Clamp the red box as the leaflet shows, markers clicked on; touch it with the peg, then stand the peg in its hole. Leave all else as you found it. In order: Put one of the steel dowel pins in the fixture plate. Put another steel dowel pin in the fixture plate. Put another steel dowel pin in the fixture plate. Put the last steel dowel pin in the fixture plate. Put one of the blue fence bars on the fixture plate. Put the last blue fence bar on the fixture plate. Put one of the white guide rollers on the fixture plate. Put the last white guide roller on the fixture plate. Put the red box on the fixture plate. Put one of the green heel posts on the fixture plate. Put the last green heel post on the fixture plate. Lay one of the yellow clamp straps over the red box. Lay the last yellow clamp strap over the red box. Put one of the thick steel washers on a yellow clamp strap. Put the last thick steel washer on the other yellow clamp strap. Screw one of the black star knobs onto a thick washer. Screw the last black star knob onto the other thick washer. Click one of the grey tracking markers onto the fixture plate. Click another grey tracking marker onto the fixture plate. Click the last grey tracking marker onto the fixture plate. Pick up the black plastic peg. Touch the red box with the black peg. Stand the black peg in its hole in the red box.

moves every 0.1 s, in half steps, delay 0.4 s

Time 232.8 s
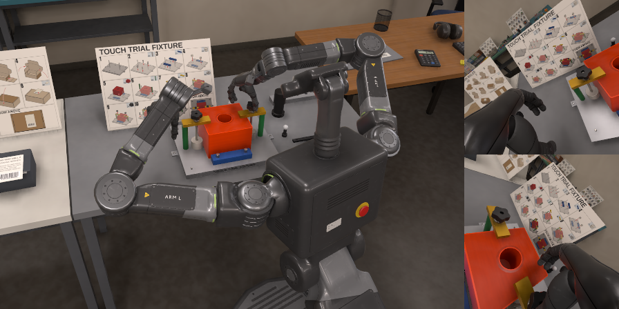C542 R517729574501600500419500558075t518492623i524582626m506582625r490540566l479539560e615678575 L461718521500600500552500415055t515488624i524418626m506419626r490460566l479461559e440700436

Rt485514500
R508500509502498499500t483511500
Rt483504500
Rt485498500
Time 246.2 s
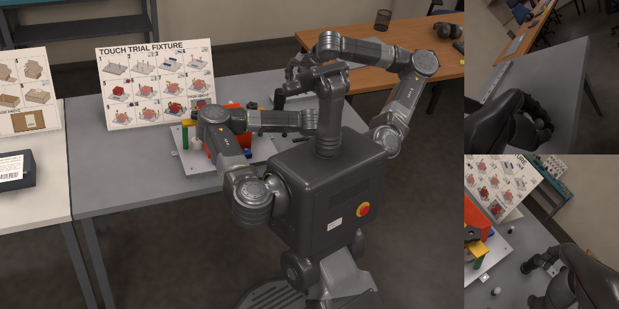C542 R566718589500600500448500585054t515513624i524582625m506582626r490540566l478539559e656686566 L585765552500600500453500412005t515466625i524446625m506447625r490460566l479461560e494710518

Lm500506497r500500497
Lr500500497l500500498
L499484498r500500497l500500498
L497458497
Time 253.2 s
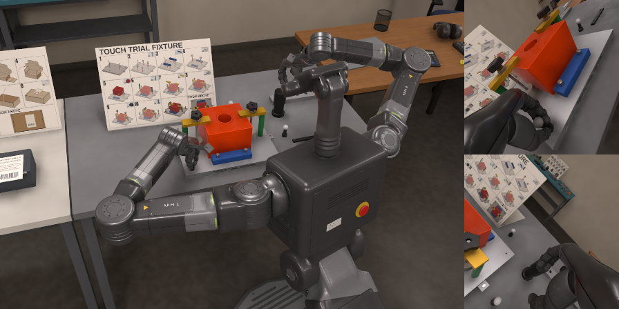C542 R556723593500600500448500585045t515517624i524577625m506577625r490540566l478539559e645684571 L477759527503600505477505403006t515466624i524445625m506445626r490457556l478459551e440717429

R403550547t500494501i501502500m500502501r500500501l500500501 L500428500t500514500i500484500m500482499r500501504l500502505
R403550547e398518512 L499424498500496500500t500511500i500487500m500486499r500503507l500501504
R403550547i500504501r500500501 L484424494498476501500t500505500i500492500m500494500r500502504l500501505
R408548545 L470426487496454502500r500500502
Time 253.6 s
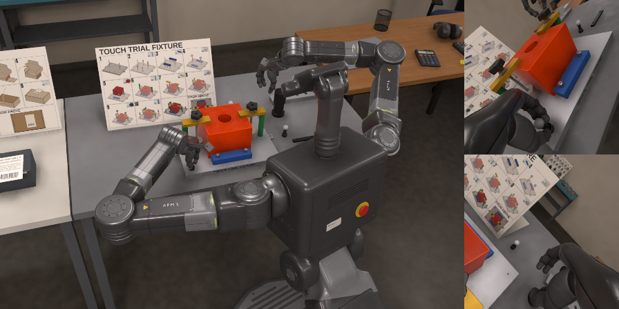C542 R536733603501600499448501585034t515524624i523573625m506573624r490541565l479539559e626685577 L477756527503600505477506403013t515469624i523441625m507441626r490457556l478459551e440715430

R433548532 L460426483496440500500r500500502l501500503
R462546519 L460426483496438500500
R486530508 L460424483496436502500r500500502l500500501e500464515
L462426484495440502500r500500502l500500501e501458522
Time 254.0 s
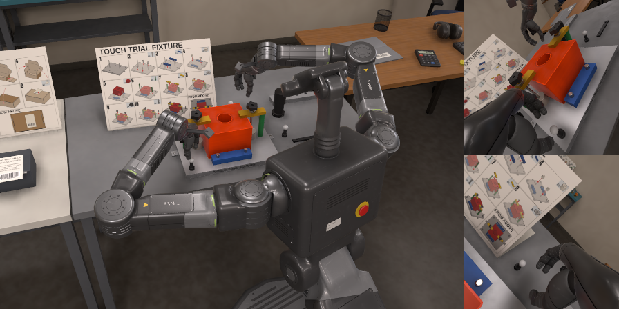C542 R517743613501600499448501585039t515520624i524574625m506574625r490540566l479539559e606690579 L475741527502600505487505401040t514481624i524426625m507425625r490459562l478461557e439710430

L463432486495446502500
L471446489496454500500r500501501
L484470494498472501500
L495486498
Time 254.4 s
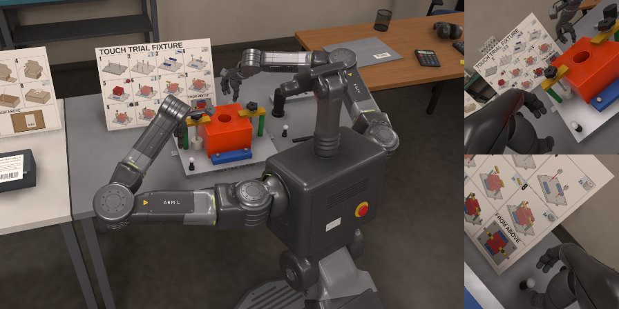C542 R509751616501600500448501585040t515519624i524574626m506574625r490540566l479539560e600695579 L466727523501600503530503405040t514481624i524426625m507425625r490459564l479461559e440703432

R502498499
hold
hold
hold
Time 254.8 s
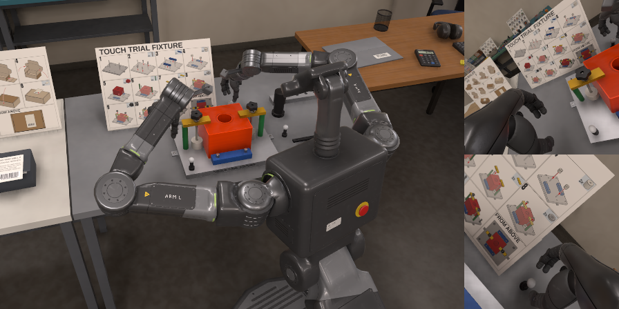C542 R509751617500600500448500585040t515519624i524574626m506574625r490540566l479539560e600695579 L461718521500600501554501416040t514481624i524426625m507425625r490460566l479461560e440700435

hold
R504498500 L506498499
hold
L506498499
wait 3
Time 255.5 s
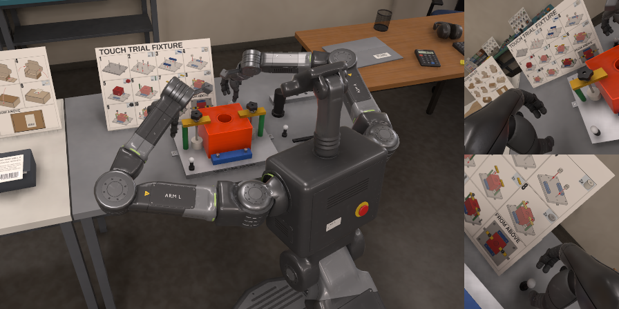C542 R509751617500600500448500585040t515519624i524574626m506574625r490540566l479539560e600695579 L461718521500600501554501416040t514481624i524426625m507425625r490460566l479461560e440699436

R503518501t500505500i500494500m500495500
R503540501
R504556500t500505500i500494500m500495500e493522503
R504552498t500504500i500494500m500495500
R502540499t499504500i500494500m500495500
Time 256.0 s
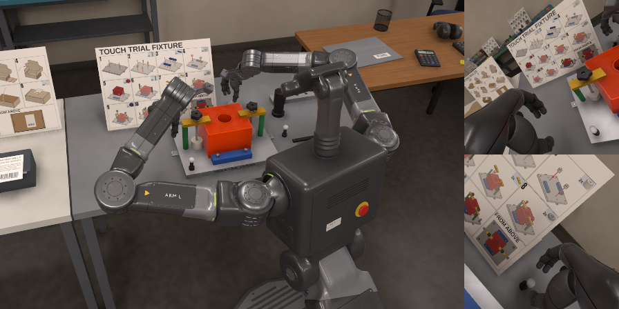C542 R509751617500600500448500585040t515519624i524574626m506574625r490540566l479539560e600695579 L461718521500600501554501416040t514481624i524426625m507425625r490460566l479461560e440699436

R502528499t499504500i500494500m500495500
R502512499t500504500i500494500m500495500
Rt500504500i500494500m500495500
Rt500504500i500493499m500495500
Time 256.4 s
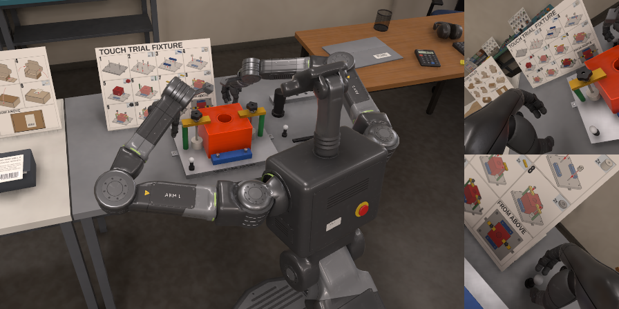C542 R509762617500600500448500585026t516525624i524566626m506567625r490540566l479539560e599699580 L461718522500600501554501416040t514481624i524426625m507425625r490460566l479461560e440699436

Rt500504500i500493499m500495500
Rt500505500i500494500m500495500
Rt500505500i500496500m500495500
Rt500500499i499500500m500495500
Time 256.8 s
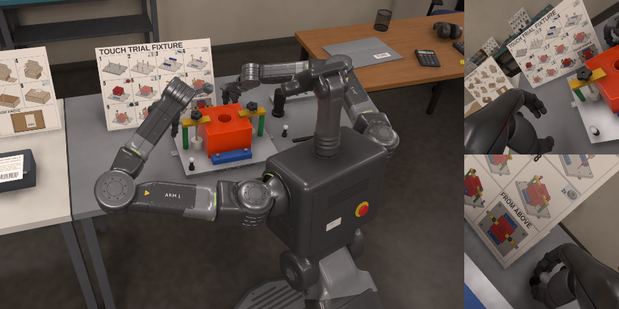C542 R509765617500600500448500585016t515530624i524559626m506562625r490540566l479539560e599700580 L461718521500600501554501416040t514481624i524426625m507425625r490460566l479461560e440699436

Rt500499500m500497500
Rt501507499i499496499m500499499
Rt501513497i499493498m500498498r500500497l501500498
hold
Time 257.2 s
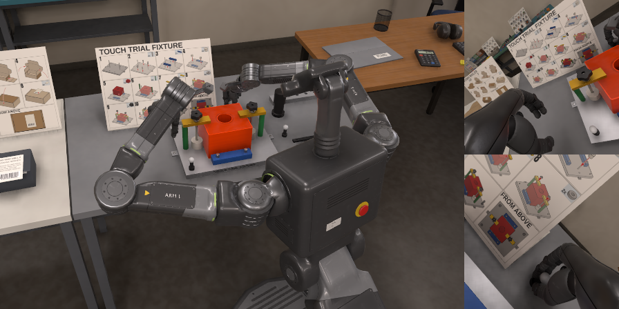C542 R509765617500600500448500585006t515534625i524553626m506556625r490540566l479539560e599700580 L461718521500600501554501416040t514481624i524426625m507425625r490460566l479461560e440699436

Ri499493498m500495498r500500497l501500497
Rr500500497l501500497
hold
Rr500500497l500500498
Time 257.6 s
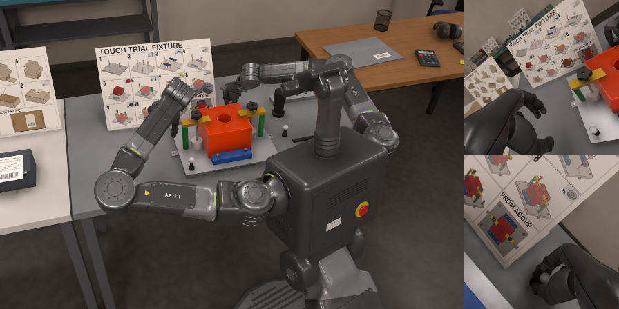C542 R509765617500600500448500585004t515535625i524552626m506555625r490540565l479539558e599700580 L461718521500600501554501416040t514481624i524426625m507425625r490460566l479461560e440699436

R502486499t501511497r500500497l500500498
R502462499
R519446487i498495498r500501497l500501498
R550450465503500501500
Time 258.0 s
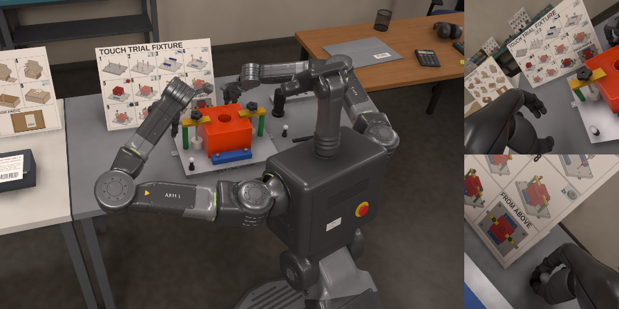C542 R509765617500600500448500585003t515535625i525551626m506555626r490540561l479539555e599700580 L461718521500600501554501416040t514481624i524426625m507425625r490460566l479461560e440699436

R578462444e587466503
R594466435503498503500t502512496m499494497r500501499l500501499e600468500
R585482441t502513496i498494498e588480496
R561504456501498502500t502514495i498493497m500493496l500501499
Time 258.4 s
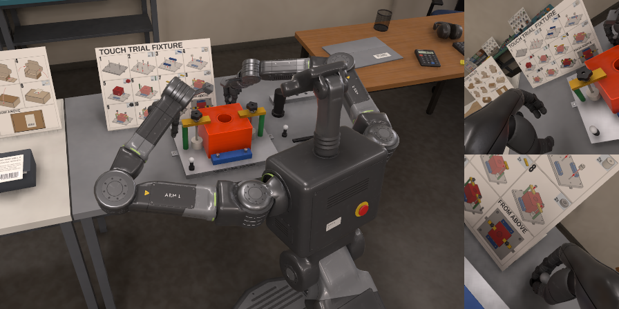C542 R511758615500600500448500585003t515535625i525551626m506555626r490541558l479540553e604696580 L461718522500600501554501416040t514481624i524426625m507425625r490460566l479461560e440699436

R533518475r499501499l500501499
R513516490
Rr500501499
hold
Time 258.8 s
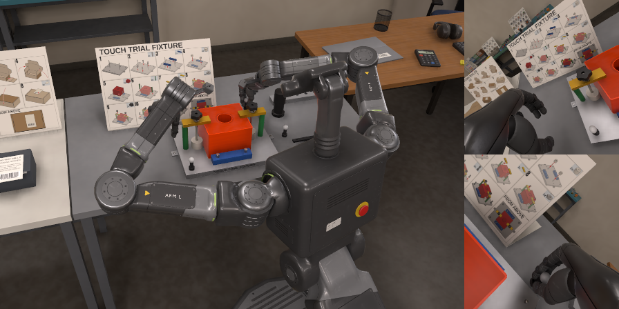C542 R528753604498600503447496585002t515536625i524551626m506554625r490542557l478541552e621692580 L462718521500600501554501416040t514481624i524426625m507425625r490460566l479461560e440699436

hold
hold
R501500497
R500502496502500499500
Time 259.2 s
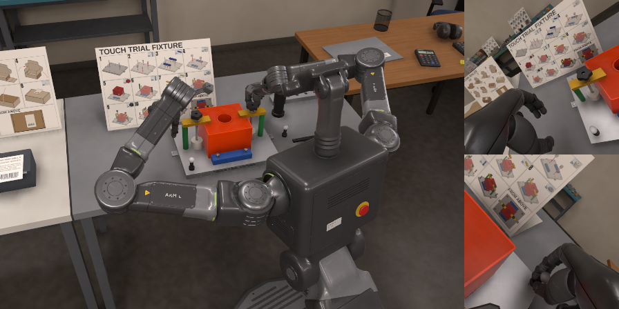C542 R530756602498600503447497584002t515536624i525550625m507555625r490543556l478542551e623693580 L461718522500600501554501416040t514481624i524426625m507425625r490460566l479461560e440699436

R500506496
R501508497
R502510499
R502510499501500502500
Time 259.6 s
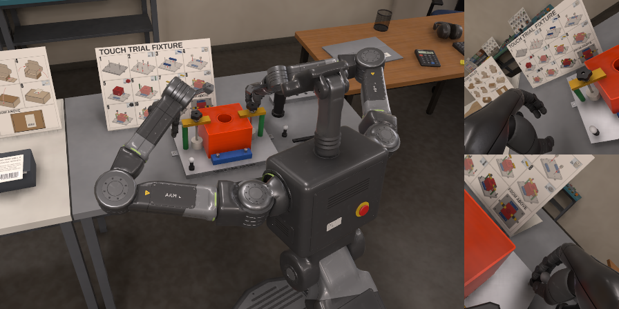C542 R530756601498600503447497585002t515536624i525550625m507555625r490543556l478542551e623693580 L461718522500600501554501416040t514481624i524426625m507425625r490460566l479461560e440699436

R502510499
R502508499
R502504499t503511497i498495498m499493497
hold
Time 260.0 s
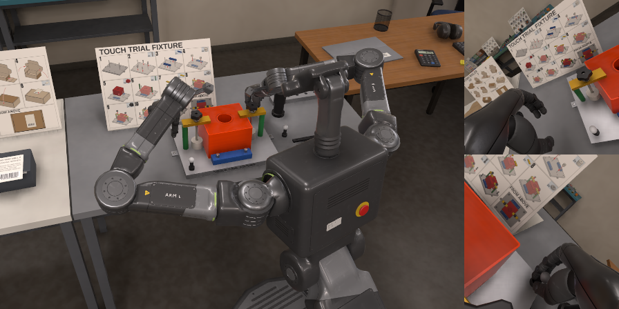C542 R530758601499600503447496584002t515536624i525550625m507555625r490543556l478542551e622694580 L461718522500600501554501416040t514481624i524426625m507425625r490460566l479461560e440699436

hold
Rt502512496
R502502499
R502508499
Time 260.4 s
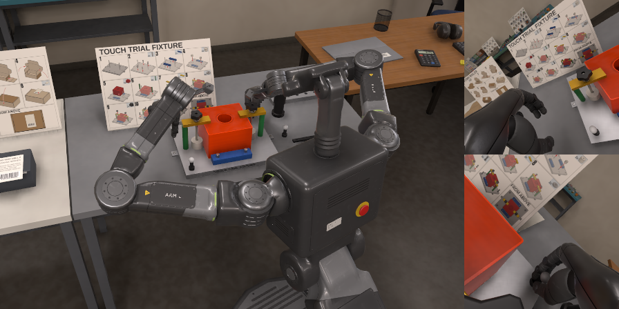C542 R530759601498600504447496584002t515536624i525551625m507555625r490543556l478542551e622695580 L461718522500600501554501416040t514481624i524426625m507425625r490460566l479461560e440699436

R502512499
R502514499t502513496i497494498
R504516498
R504516498m499493497
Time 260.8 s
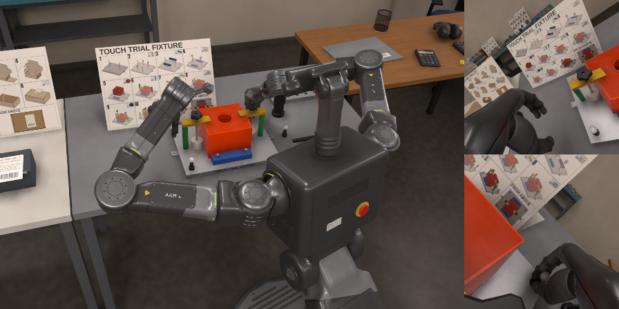C542 R530760601498600504447496584002t516536624i525551626m507554625r490543556l478542551e622695580 L461718521500600501554501416040t514481624i524426625m507425625r490460566l479461560e440699436

R504518498t502514496i498493497
hold
hold
hold
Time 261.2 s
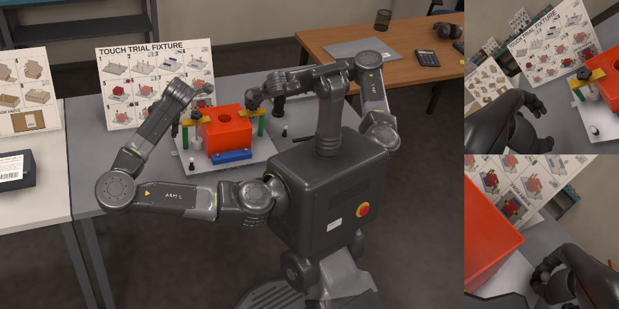C542 R530760601497600504447495584002t515536624i524551626m506554625r490543556l478542551e622696580 L461718521500600501554501416040t514481624i524426625m507425625r490460566l479461560e440699436

hold
R504512498
R504506498
R504500498
R504494498
hold
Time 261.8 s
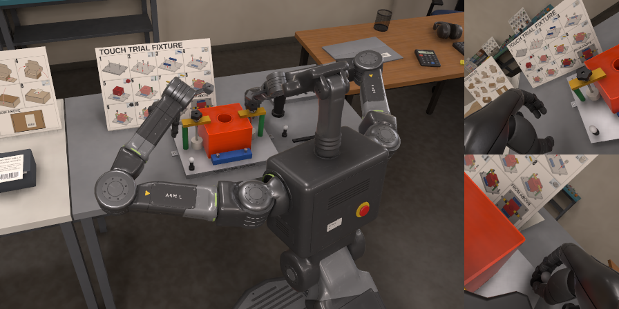C542 R529760601497600504447495584002t515536624i524550625m506554625r490543556l478542551e622696580 L461718521500600501554501416040t514481624i524426625m507425625r490460566l479461560e440699436

hold
hold
hold
R502496499
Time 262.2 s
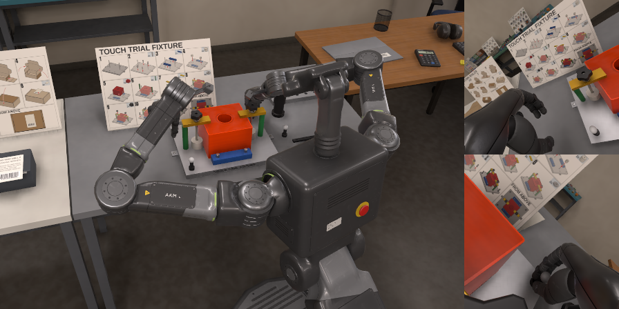C542 R530760601498600503447496584002t515536624i524551626m506554625r490543556l478542551e622696580 L461718522500600501554501416040t514481624i524426625m507425625r490460566l479461560e440699436

Rt501507498i499496499m500496498
R502494499t500501500i500499500m500499500
Rt500499500i500501500m500501500 L514498507500502500500
Rt500499500m500501500 L541498523500506500500
Rt500498499i499502499m500502499 L573498542498510501500
Rt500498499i500503499m500502499 L597498558498512501500
R503486501t500493499i500512499m500508499r500498502l500499501 L611498565500514500500
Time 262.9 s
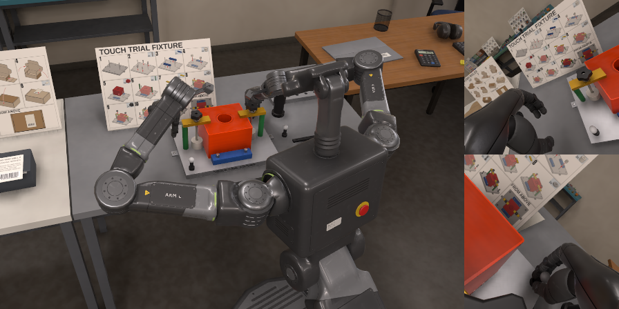C542 R530759601498600504447496584004t515535625i525553626m506556626r490543556l478542551e622696580 L462718522500600501554501416040t514481624i524426625m507425625r490460566l479461560e440699436

R504464498t500488500i499519499m500513500r500498506l501498505 L615498567500514500500e525470611
R506442499t500485500i499519500m500516500r500500505l500499504 L611498565500516500500e535472609
R510426498500502500500t500483500i500517500m500517500r500499503l500500504 L611498565500516500500e543474608
R529420502500504500500t500482500i500515500m500517500r500500502l500499504 L614498566502516499500e550476605
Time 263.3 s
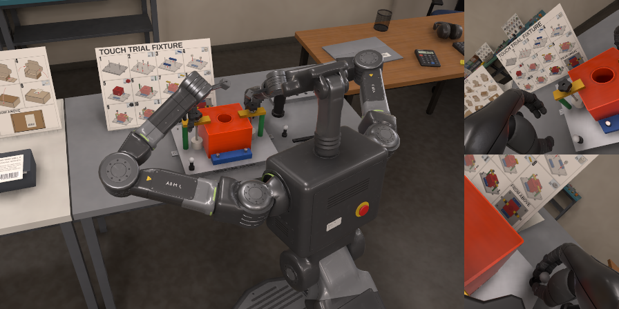C542 R530759601498600504447496584012t515532624i524557625m506559625r490542556l478542551e622695580 L479718532500600500547500412040t514481624i524426625m507425625r490460566l479461560e442695454

R564428507497510499500t500488500i500511500l501499504 L614500566502514499500
R598434514497514499500t500495500r500500502l501499503 L614498566502514499500
R614436515497516499500r500500502e595488471 L614496566500516500500
R616440515497514499500r500500502e592490466 L611498565500516500500
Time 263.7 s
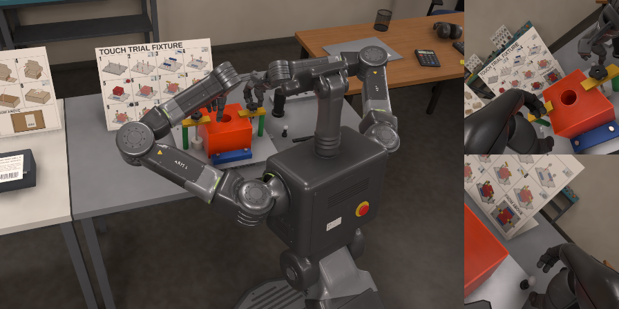C542 R532746601498600504448496585054t515512624i524581625m506581625r490541561l478540556e626690579 L501718546500600499537500407040t514481624i524426625m507425625r490460566l479461560e450689476

R614440515497516497500r500500502 L609500563502516499500
R614442515497516497500 L606510562502514499500
R613440514498516496500r500500501 L604528561502516499500
R604444513499514498500 L595550557502516499500e573524557
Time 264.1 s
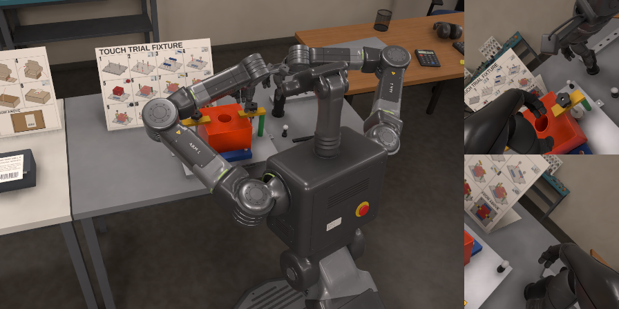C542 R553733605498600502457497590065t515507624i524587625m506586625r490541564l479539559e644687573 L524718559499600499527499404040t514481624i524426625m507425625r490460566l479461560e465686495

R585454510499512498500 L583574549502516499500e562516542
R555468506499508498500 L570592539501516497500e552520534
R525482502499504498500 L559602535502516499500e544536531
R505492498 L547600527502514499500
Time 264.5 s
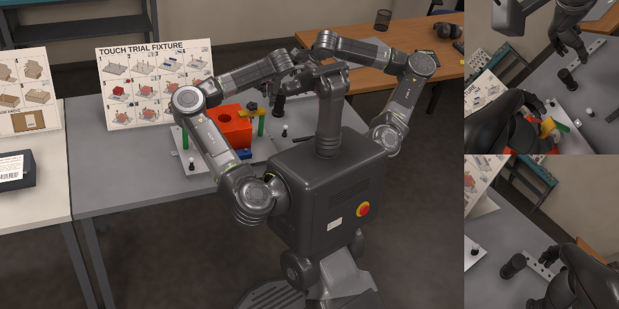C542 R576722608499600501467499594065t515507624i524587625m506586625r490541565l479539559e660690565 L546723572499600499517499401040t514481624i524426625m507425625r490460566l479461560e482688508

L531588517502510499500e523562523
L514562507e511554515
L504532500e502528505
Le501508502
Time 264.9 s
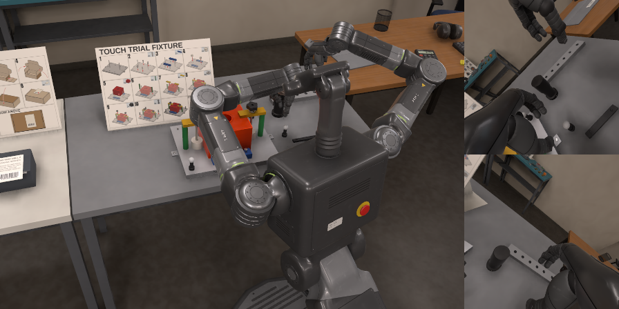C542 R583718609500600500470500595065t515507624i524587625m506586625r490541565l479539559e664691563 L559743580499600499506499400040t514481624i524426625m507425625r490460566l479461560e491694515

hold
hold
hold
hold
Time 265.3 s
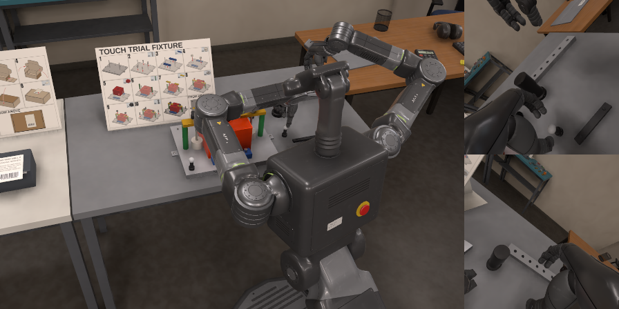C542 R583718609500600500470500595065t515507624i524587625m506586625r490541565l479539559e664692563 L561751581500600500504500400040t514481624i524426625m507425625r490460566l479461560e492701516

L497498497
R497498497 L495498498
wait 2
L498496496
hold
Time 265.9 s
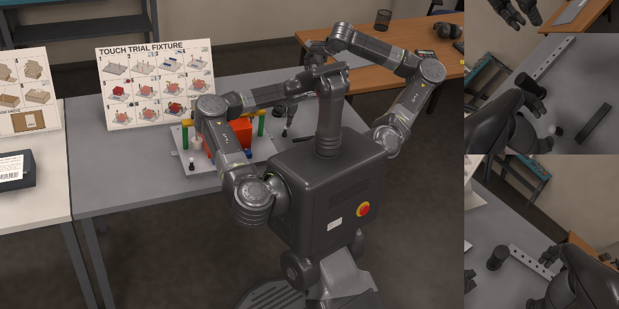C542 R583718609500600500470500595065t515507624i524587625m506586625r490541565l479539559e664692563 L561751581500600500504500400040t514481624i524426625m507425625r490460566l479461560e492701516

Lt501499500m500501500
R498496496 L500512496t501495500i500504500m500505500
L498534496
L499550498t500495500i500504500m500505500
L499552498t500496500i500504500m500505500
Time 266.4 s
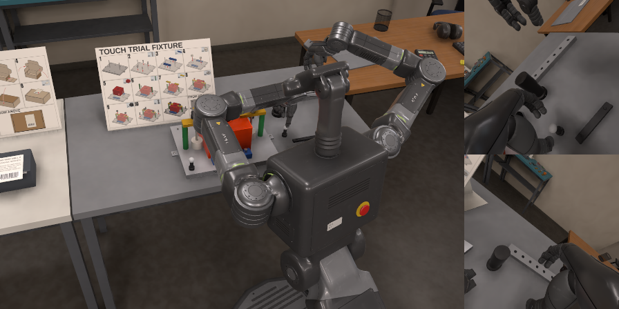C542 R583718609500600500470500595065t515507624i524587625m506586625r490541565l479539559e663692563 L560751581500600500504500400040t514480624i524426625m507425625r490460566l479461560e492701516

L501546497t500496500i500504500m500505500e501544502
L500532496t500496500i500504500m500505500e501542502
L498516496t500495500i500504500m500505500e500530500
L499504498t500495500i500504500m500505500e500512500
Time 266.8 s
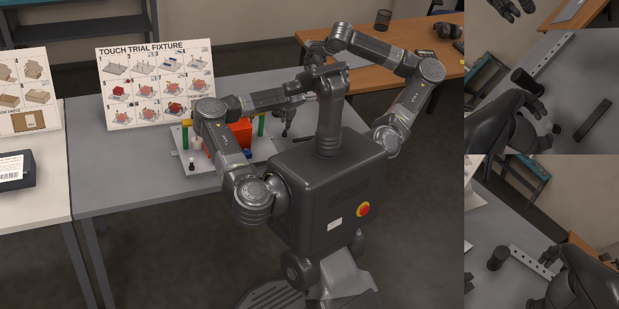C542 R583718609500600500470500595065t515507624i524587625m506586625r490541565l479539559e663691563 L560758581500600499504499400030t515475624i524430625m507431625r490460566l479461560e492706517

Lt500496500i500504500m500505500
Lt500495500i500504500m500505500
Lt499495500i500504500m500505500
Lt499495500i500504500m500506500
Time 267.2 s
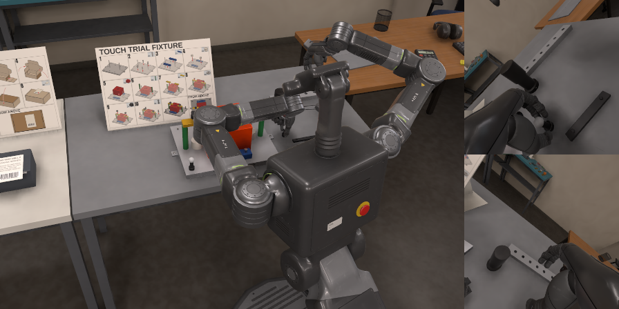C542 R583718609500600500470500595065t515507624i524587625m506586625r490541565l479539559e663691563 L560765581500600499504499400019t515470625i524435625m507437625r490460566l479461560e491712517

Lt500495500i500504500m500506500
Lt500500499i500504500m500500499
Lt500500499i500504500
hold
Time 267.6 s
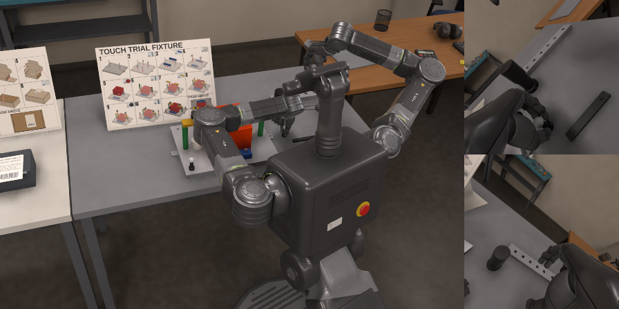C542 R583718609500600500470500595065t515507624i524587625m506586625r490541565l479539559e663691563 L560765581500600500504500400008t515465625i524440625m507443626r490460566l479461560e491712517

Lt500492498i500501499m499505498
Lt501486497i499502499m499508498r500500497l500500497
Lt501489498m500506499l501500497
Lt501490497i499504498m500506498r500500497
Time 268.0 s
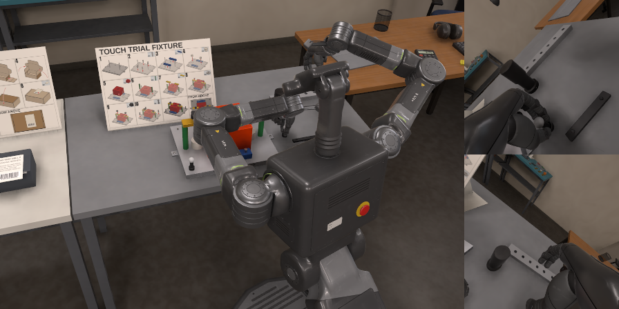C542 R583718609500600500470500595065t515507624i524587625m506586625r490541565l479539559e663691563 L560764581500600500504500400007t515465625i524444626m507444626r490460566l479461560e491712517

Lt501490497i499505498r500500497l501499497
L499490498
L499464498r500500497
L499430498r500500497l500500498
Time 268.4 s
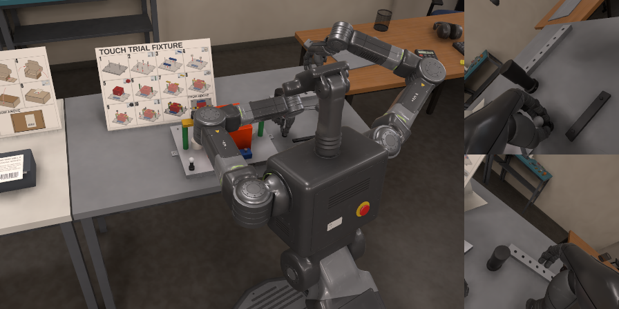C542 R583718609500600500470500595065t515507624i524587625m506586625r490541565l479539559e663691563 L560764581500600500504500400004t515463625i524443626m506445626r490460563l479461557e491712517

L498396496e504444498
L498376496t500489496m499506497r500499497l500500498e506414493
L498366496502500499500l500499498e511386484
L490364498i499506498e509384476
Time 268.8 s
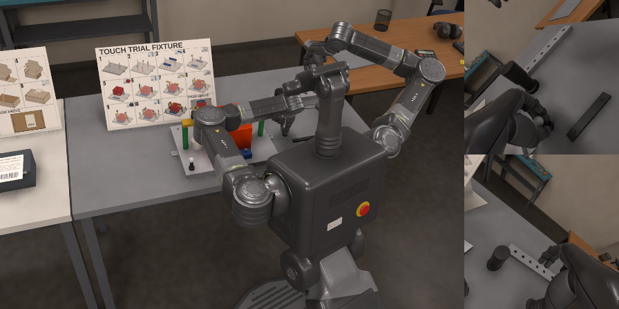C542 R583718609500600500470500595065t515507624i524587625m506586625r490541565l479539559e663691563 L560760581500600500504500400004t516463625i524443625m506446626r490460560l479460554e491709517

L471370498m500506497r499499499l500499499e500394465
L444386496l500499499e479424461
L411410496t499489496m500506497r499498499e451466463
L384444494t499488496i498506498e428500462
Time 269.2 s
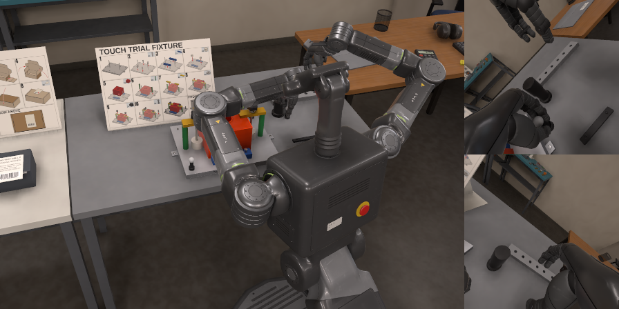C542 R583718609500600500470500595065t515507624i524587625m506586625r490541565l479539559e663691563 L560736581500600500504500400003t516462624i524443625m506446625r490459557l479459552e492689514

L368472497502500499500
L365488496
L367496495m500507497
L366498493
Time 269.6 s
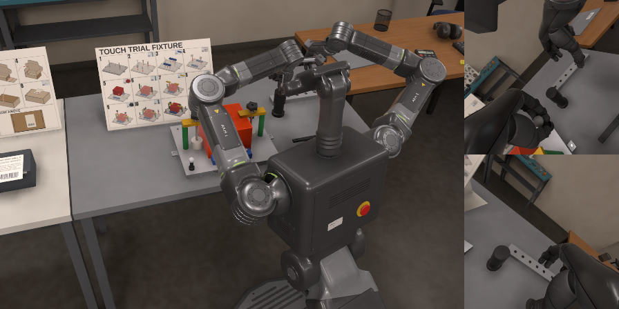C542 R583718608500600500470500595065t515507624i524587625m506586625r490541565l479539559e663691563 L547716580500600501504501400003t516462624i524444625m506446625r490458556l478458551e483680506

L366500493t499487496e439522450
L364498494e444520448
L363498497501500502500e452520451
L365500496e460524459
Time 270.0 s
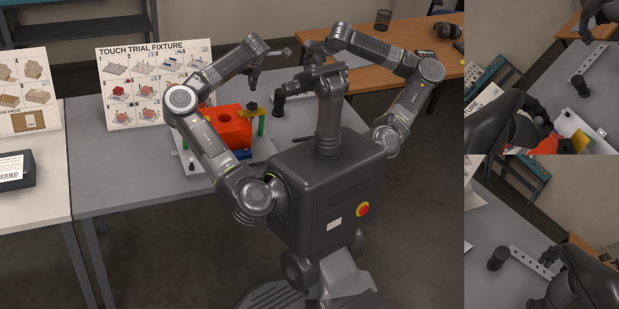C542 R583718609500600500470500595065t515507624i524587625m506586625r490541565l479539559e663692563 L520714580501600502504502400003t516462624i524443625m507446625r490457556l478458551e467685496

L365498496e467522464
L369508495e471526469
L376534496502500499500e472534471
L394560497
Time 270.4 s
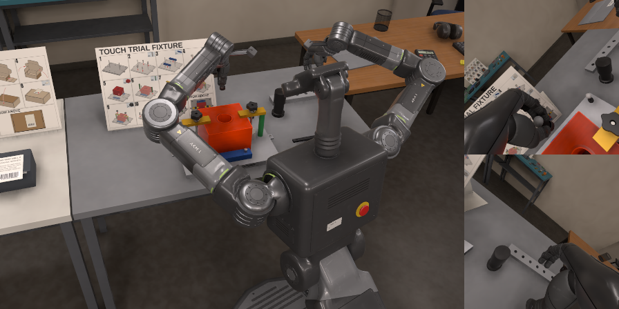C542 R583718609500600500470500595065t515507624i524587625m506586625r490541565l479539559e664692563 L493714580500600502504502400003t516462625i524443625m507446626r490457556l478458551e457689487

L428596495
L463620495501500502500
L488628497e484562483
L497622497503500501500e487556486
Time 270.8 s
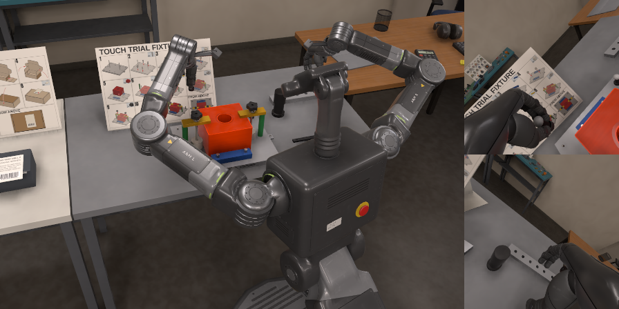C542 R583718609500600500470500595065t515507624i524587625m506586625r490541565l479539559e664692563 L471716580500600502504502400003t516462625i524443625m507446626r490457556l478458551e453693482

L501604497e493548488
L501576497e497536497
L501538497
hold
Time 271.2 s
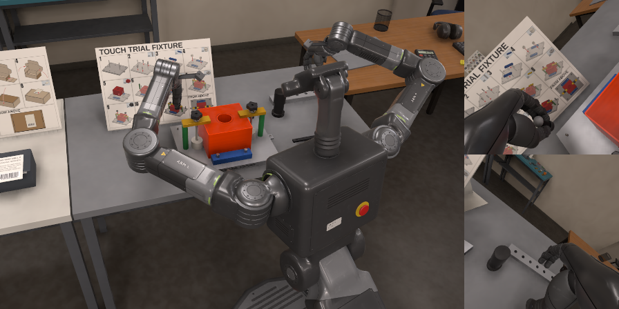C542 R583718609500600500470500595065t515507624i524587625m506586625r490541565l479539559e664692563 L460742580500600503503503400003t516462625i524443625m507446626r490457556l478458551e448707477

hold
hold
hold
Lt498488496m499508496
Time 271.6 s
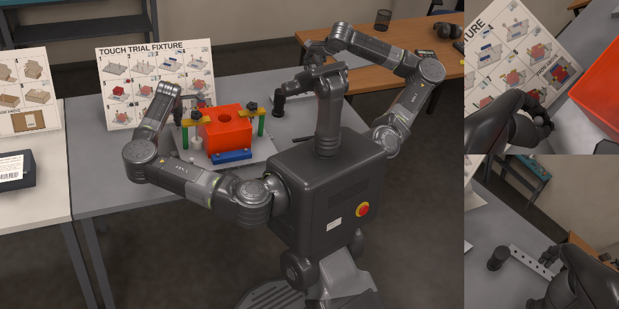C542 R583718609500600500470500595065t515507624i524587625m506586625r490541565l479539559e664692563 L460756580500600503504503400003t516462625i524443625m507446626r490457556l478458551e447712477

hold
L499500498501500502500
L498502496500500504500t498489496
L498506496t498492497i499505498m499506496
